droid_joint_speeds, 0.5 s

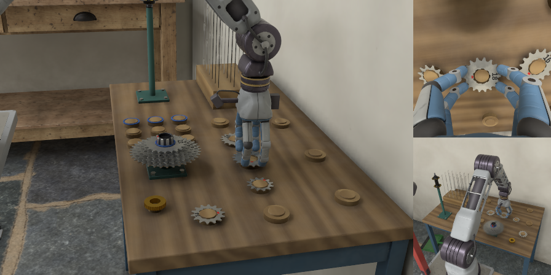R joints 1 46 94 0 40 -84, 912 -8 29, 0 0 -100, 12 99 0, 52, tips 18 -34 146, 18 34 146, -18 34 147, -18 -36 147. Torso joints 320. Base. Camera 599 -937 519, 20 88 -42, 98 -22 1

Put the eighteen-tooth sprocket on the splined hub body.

[0.01, -0.34, 0.42, 0.06, -0.02, 0.96, 0.70, 0.000, 0.000, 0.000, 0.000, 0.000, 0.000, 0.000, 0.000, 0.000, 0.000, 0.000, 0.000, 0.000, 0.000, 0.000, 0.000]
